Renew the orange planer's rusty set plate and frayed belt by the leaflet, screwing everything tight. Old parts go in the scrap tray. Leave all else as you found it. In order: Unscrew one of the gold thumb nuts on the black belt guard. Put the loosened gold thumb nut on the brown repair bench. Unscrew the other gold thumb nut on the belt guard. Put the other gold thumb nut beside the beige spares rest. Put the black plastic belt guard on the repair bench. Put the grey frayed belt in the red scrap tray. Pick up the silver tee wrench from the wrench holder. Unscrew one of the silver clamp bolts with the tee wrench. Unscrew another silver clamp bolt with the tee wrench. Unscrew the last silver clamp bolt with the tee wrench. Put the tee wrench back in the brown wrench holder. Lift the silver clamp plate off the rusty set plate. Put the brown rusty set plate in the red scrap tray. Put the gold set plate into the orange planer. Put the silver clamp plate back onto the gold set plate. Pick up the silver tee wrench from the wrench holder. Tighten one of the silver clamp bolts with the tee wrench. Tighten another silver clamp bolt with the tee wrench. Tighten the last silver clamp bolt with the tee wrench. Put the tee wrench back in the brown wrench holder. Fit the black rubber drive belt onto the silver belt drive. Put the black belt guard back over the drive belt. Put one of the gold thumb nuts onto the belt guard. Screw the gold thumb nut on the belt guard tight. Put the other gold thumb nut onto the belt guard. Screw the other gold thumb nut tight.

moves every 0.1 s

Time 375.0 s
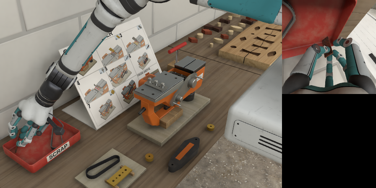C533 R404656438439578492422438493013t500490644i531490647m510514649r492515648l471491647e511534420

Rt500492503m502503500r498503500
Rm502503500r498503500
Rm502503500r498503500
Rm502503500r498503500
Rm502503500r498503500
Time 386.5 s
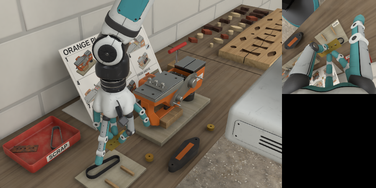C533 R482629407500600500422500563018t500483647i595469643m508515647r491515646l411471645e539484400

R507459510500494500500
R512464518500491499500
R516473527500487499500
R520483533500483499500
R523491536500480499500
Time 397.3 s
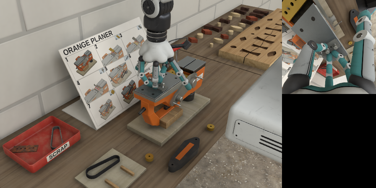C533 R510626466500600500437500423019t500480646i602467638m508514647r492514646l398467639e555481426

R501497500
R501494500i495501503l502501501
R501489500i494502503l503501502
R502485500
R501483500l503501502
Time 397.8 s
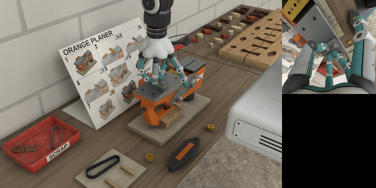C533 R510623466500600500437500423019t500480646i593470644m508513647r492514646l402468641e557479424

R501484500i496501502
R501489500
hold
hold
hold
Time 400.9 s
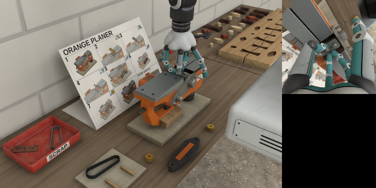C533 R531629491501600500437500422019t500480646i589471645m508513647r492514646l405469643e563485439

hold
hold
hold
R500499499t500505497i502499499m499496497r501497498l498500499
Rt500502499i512496493m502500499r498500500l492497494
Rt500498500i519494488m505504500r495504501l487496491
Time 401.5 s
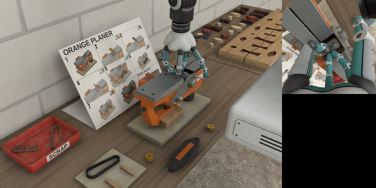C533 R531630491501600500437501422019t500479646i595469642m508514646r492513646l400468640e563485440

Rt500497500i515495491m506506501r494506501
Ri512496491m505506501r494506501l490497492
R501500499i508498493m505506501r495507501l493498494
Rr496506502
Ri503499497m504506502r497506502l498499498
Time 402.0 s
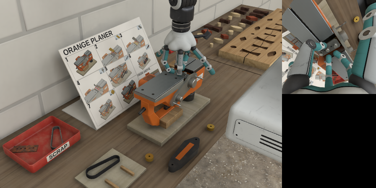C533 R531629491501600500437500422028t500476646i612464630m513517645r487517645l388464630e563485440

R501499499r497507503
R500498498
R500495498m503505503
R500493498m502505502
R501490498r498506502
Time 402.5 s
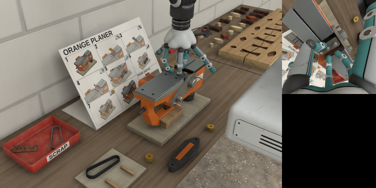C533 R531627491501600500437501422036t500476646i612463629m516522647r485522647l387463629e564484439

R501487498m500502501
R501486499m498498500r501498500
R501487500m498497499r502496499
R501490500m498497499
Rr501497499
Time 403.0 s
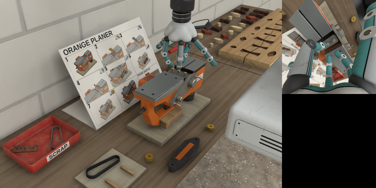C533 R531621491501600500437501422033t500476646i612463629m514520647r486520647l387463629e566481435

hold
hold
Rt500497502i499500501m502502501r499502501l501500501
Rt500481506i493502506m511515505r489515505l507502506
Rt500459506i483506512m525534505r475535505l517506512
Rt500446500i477508515m533546500r467546500l523508515
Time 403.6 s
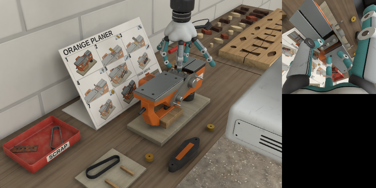C533 R531621491501600500437501422069t500456652i606466635m524534652r475533652l394466635e566481435

Rt500454494i480507511m528539494r472539494l520507511
Rr483523493l512504506
hold
Rr497504499
Ri499500501
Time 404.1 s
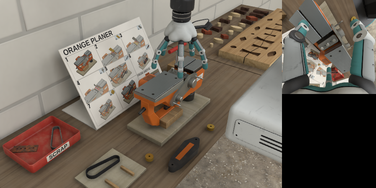C533 R531621491501600500437501422158t500411647i586472646m552572646r447572646l414472646e566481435

Rt500499500m501501500
R502499502500502500500t500507500i496501500m498497500r502497500l503501500
R503499509500507501500t500511500i493502500m496494500r504495500l506502500
R504500521501513501500t500512500i491503500m494492500r506493500l508503500
R507501536501523502500t500509500i490503500m494492500r506492500l509503500
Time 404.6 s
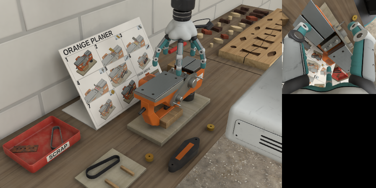C533 R532621496500600500430500429147t500421647i579474647m548567646r451567647l420474647e566482437

R509501546501530502500t500506500i490503500m494491500r506491500l510503500
R510501552501534503500t500504500i490503500m494491500r506491500l510503500
R510501554502535503500t500504500i490503500m493491500r506491500l510503500
R510501554502535503500t500505500i489504500m493491500r506491500l511503500
R510501554501535503500t500506500i489504500m493491500r506491500l511503500
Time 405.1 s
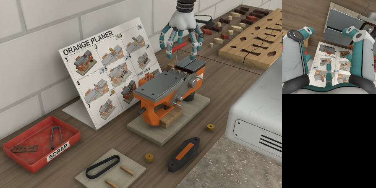C533 R536622523496600503402497482120t500430647i563479647m539553646r461554647l436479647e568492451

R510501554501535504500t500507500i489504500m493491500r507491500l511504500
R510501554501535504500t500508500i489503500m493491500r507491500l511504500
R510501553500535504500t500508500i489503500m493490500r507491500l511504500
R509504551500533505500t500509500i489504500m493490500r507491500l511503500
R507513546500529504500t500508500i489504500m493490500r507491500l511503500
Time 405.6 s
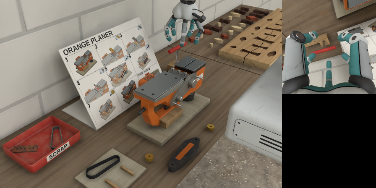C533 R540624552492600506411490545089t500442647i547485647m528539647r470541647l452484647e571508465

R505520537500523503500t500509500i489504500m493490500r507491500l511504500
R501522520501512502500t500510500i493502500m497495500r507491500l511504500
R499517506501504501500t500511500i495502500m497496500r504495500l505502500
R498508499t500511500i496501500m498497500r503496500l505501500
R499501498t500511500
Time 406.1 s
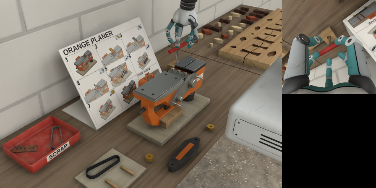C533 R541633563491599507424488563062t500457647i536489647m522530647r478530647l464488647e571521472

Rt500507498i489503496m494491497r507490496l512504496
Rt500501500i499500500m500499500r500499500l501500500
Rt500501500
hold
R500498498
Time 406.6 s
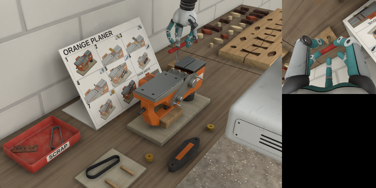C533 R541633563490599507423488563054t500464646i533489646m521528646r480528647l467489647e571521472

Rl499500500
hold
R500499498
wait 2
R500505499
R499513500500501500500
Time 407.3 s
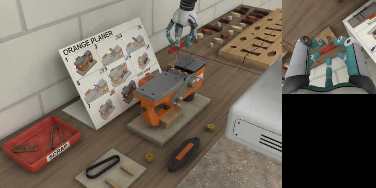C533 R541633562490599508423488563055t500464646i533489647m521528646r479528647l466489647e571521472

R497525501500502500500
R495534502
R495534502
R497526502
R499514501501501500500
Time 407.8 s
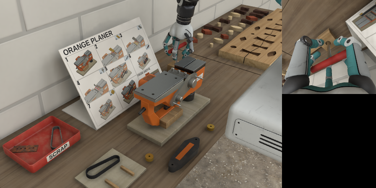C533 R539648564491599507424488564055t500464646i533489647m521528646r479528647l466489647e569534476

hold
hold
Ri499500500m499500500r501499500l501500500
Rt500504500i496502500m497497500r503496500l504501500
Rt500505500i495502500r504495500l505502500
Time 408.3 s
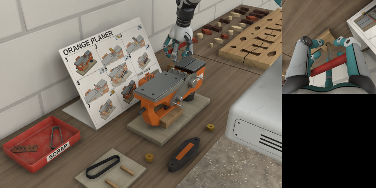C533 R539651564491599508425488565053t500465646i532489647m520528646r480527647l467489647e568535476

Rt500505500i495502500m497496500r504495499l505502500
Rt500505500i495502500m497496500r504495499l505502500
Rt500505500i495502500m497496500r503495500l505502500
Rt500505500i495502500m497496500r503496500l505502500
Rt500505500i495501500m497496500r503496500l505502500
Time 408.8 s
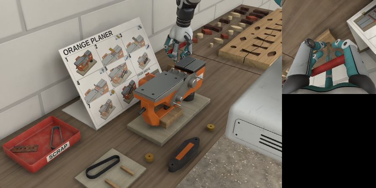C533 R539651564491599508425488565035t500474646i524492647m515521647r486519647l476492647e568535476

Rt500505500i495501500m497496500r503496500l505502500
Rt500505500i495501500m497496500r503496500l505502500
Rt500505500i495502500m497496500r503496500l506501500
Rt500505500i495502500m497496500r503496500l506501500
Rt500505500i494502500m497496500r503496500l506502500
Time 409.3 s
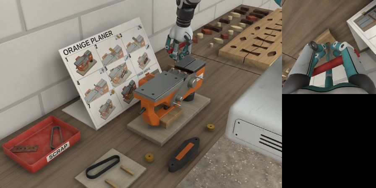C533 R539651564491599508425488565020t500482647i517494647m511516647r490514647l483494647e568535476

Rt500505500i494502500m497496500r503495500l506502500
Rt500505500i494502500m497495500r504495500l506502500
Rt500505500i494502499m497495499r504495499l506502499
Rt500505500i494502499m497495499r504495499l506502499
Rt500505500i498500499m497496500r503496500l507503501
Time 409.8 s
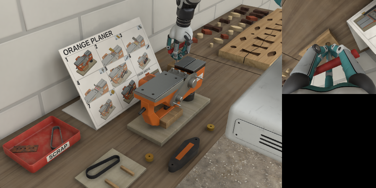C533 R539651564491599508425488565008t500488647i511496648m508510647r494509648l489496648e568535476

Rt500500499m497496500r501499499l502501499
Rt500504498i494502497m497497498r503494497l506502496
Rt500512493i482506489m491487489r510485488l517506487
Rt500519488i473509481m485480481r516477480l527509479
Rt500522485i470510476m483476477r519474475l531511474
Rt500521486l530510476
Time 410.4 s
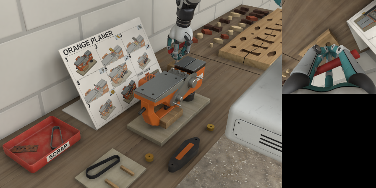C533 R539651564491599508425488565004t500491646i510497647m506509646r495508647l491497647e568535476

Rt500520486
Ri471509477r518474476
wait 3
R500490499
R500482499
R500471499
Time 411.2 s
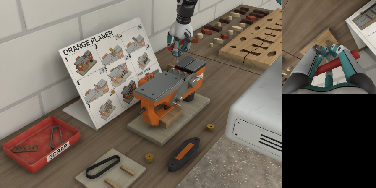C533 R539647564491599508425488565004t500491646i510497647m506509646r494508647l491497647e569532475

R500463498
R500455498
R500451499
R500448499
R500446498500499500500
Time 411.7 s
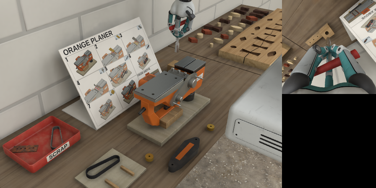C533 R539625564491599508425488565004t500491646i510497647m506509646r495508647l491497647e570518471

R500446494500495499500
R499449487499489498500
R498458474499476497500
R496470460500464496500
R495483451500455496500
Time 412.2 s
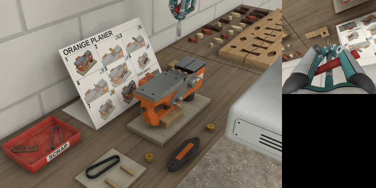C533 R537601551493600505405492529004t500491646i510497647m506509646r495508647l491497647e571501460

R495493448499451497500
R494499447498450497500
R494499447498449497500
R495499446497449498500
R495499446497449499500
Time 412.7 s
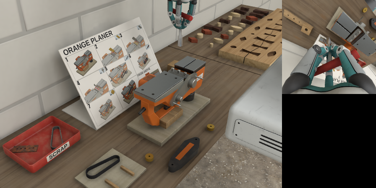C533 R535601523497600497420496440004t500491646i510497647m506509646r495508647l492497647e571487446

R495499447497449500500
R495499448496450501500t500519487i471508478m483477478r518474475l530510475
R495499449496451502500
R496499453496454502500
R497498464496465502500
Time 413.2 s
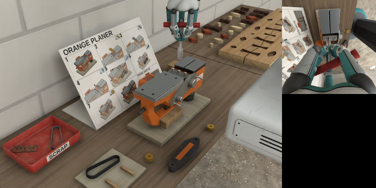C533 R532601499500600491489491401004t500491646i510497647m506509646r495508647l492497647e571478432

R498499476497478502500
R500499489498489501500
R501499496
hold
hold
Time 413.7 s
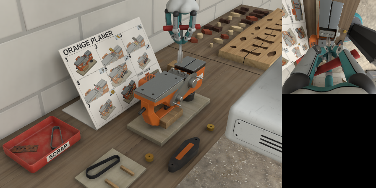C533 R531601492501599488510488401004t500491646i510497647m506509646r495508647l491497647e571477430

hold
hold
R502499500
R502499501
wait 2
R501499499
hold
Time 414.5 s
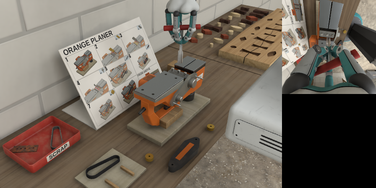C533 R532601492501599488510487401004t500491646i510497647m506509646r495508647l492497647e571477430

R501502499
R501507500501500501500
R501513501
R501515501502500501500
R501514501
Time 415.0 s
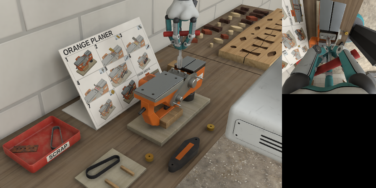C533 R532606493500599489510489401004t500491646i510497647m506509646r495508647l491497647e570478432

R501510499
R501506499
R501504499
R501503500
hold
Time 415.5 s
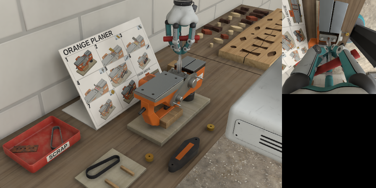C533 R532611493500599489510490401004t500491646i510497647m506509646r495508647l492497647e569479434

hold
R501499499
hold
R501499499500510500500
R502498500500528500500
R503498500500543500500
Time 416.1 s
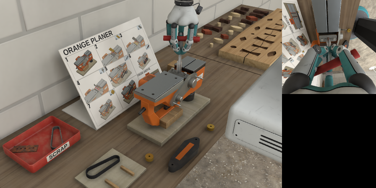C533 R532611493497599490483490402004t500491646i510497647m506509646r495508647l492497647e570479434

R502498499500551501500
R502498499500554500500
R503499498500554500500
R502499498500553500500
R502498498500552500500
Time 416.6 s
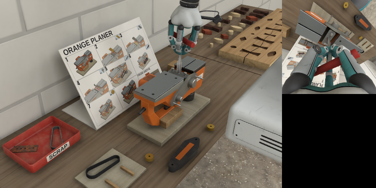C533 R532611493490599497409489459004t500491646i510497647m506509646r495508647l491497647e572477431

R501499498500550500500
R501499498500549500500
R501498498500547500500
R501498498500545500500
R500499498500544500500i471508478r517473475
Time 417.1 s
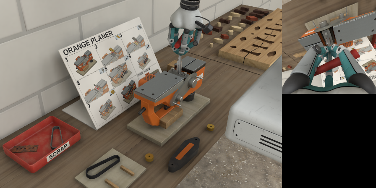C533 R532611492491599506411489543004t500491646i510497647m506509646r495508647l492497647e573475427

R500499498500544500500
R500498499500543500500
R500498499500543500500
R500499499500543500500
R500499499500543501500
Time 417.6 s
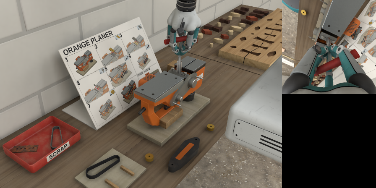C533 R532611492498599511469489594004t500491646i510497647m506508646r495508647l492497647e571475426

R500498499500544501500
R500499499500545500500
R499499500500546500500
R499499500500548500500
R500499500500550500500
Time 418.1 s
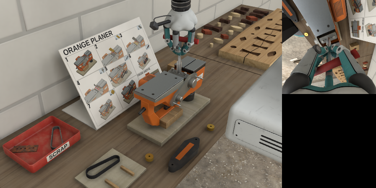C533 R531611492507599509551489586004t500491646i510497647m506508646r495508647l491497647e569476427

R500499500500552501500
R500499501500554501500
R500499501500555500500
R500499501500556500500
R501499501500556500500
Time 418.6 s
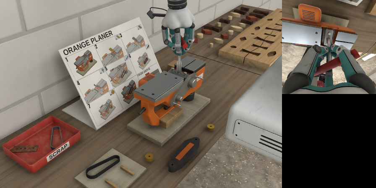C533 R531611492511599499599489503004t500491646i510497647m506508646r495508647l492497647e566479431

R502499501500556501500
R502499501500554501500
R502499501500549500500
R501499501500537500500
R501498500500519500500
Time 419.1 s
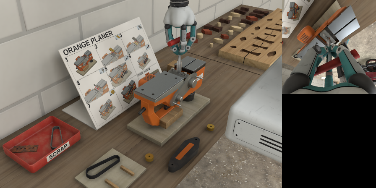C533 R531611493506599491569489428004t500491646i510497647m506508646r495508647l491497647e567480434

hold
Rt500518488l531510474
hold
R501499500500500500500t500511494i483505490m489487490r510483488l518506488
Rt500501499i498501499m499499499r501498499l502501499
R501498500t500499500i501500500m500501500r500501500l499500500
Rr500500499
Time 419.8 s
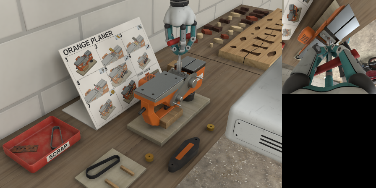C533 R531611493506599491568489427008t500489647i512497648m508510647r494510648l490496648e567480434

Rt500500499i500500499m500500499r500500499l500500499
R501499499t500499499i500500499m500500499r500500499l500500499
Rt500496499i503499499m502503499r498503499l496499499
Rt500491500i508497499m505507499r495507499l491497499
Rt500489500i510496499m507509500r493508499l489497499
Rt500489501i511496500m507510501r493509500l488496500
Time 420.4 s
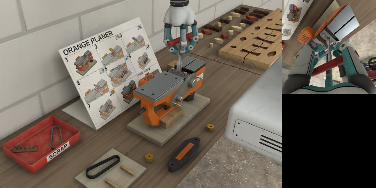C533 R531611493506599491568489427026t500478646i519494646m513518646r488516646l481494646e567480434

Rt500489501i511496501m507509501r493509501l489496501
Rt500489501i511497501m507509501r493509501l489496501
Rt500491500i510497500m506508500r494508500l490497500
Ri506498500m503505500
Rm501502500
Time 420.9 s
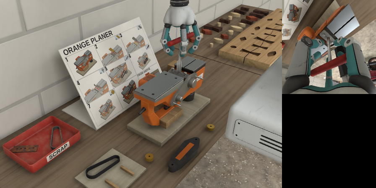C533 R531611493506599491568489427054t500465647i533489647m521529647r480528646l467489647e567480434

hold
hold
R501497500
R500496500
R500495500
R501494500
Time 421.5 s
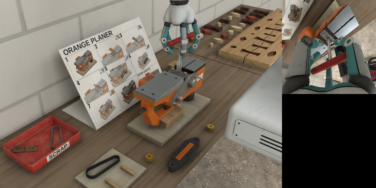C533 R531609493506599491568489427055t500465647i533489647m521529647r479528646l466489647e567480433

R501494500
R501493500
R500493500
R500492500
R500491500
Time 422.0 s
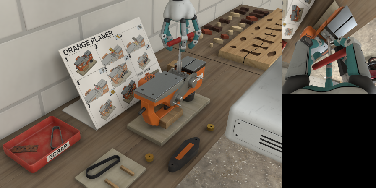C533 R531606493506599491568489427055t500465647i533489647m521529647r479528646l466489647e568479432

R500488501
R500483502
R499477502
R499471503
R499473502500496501500
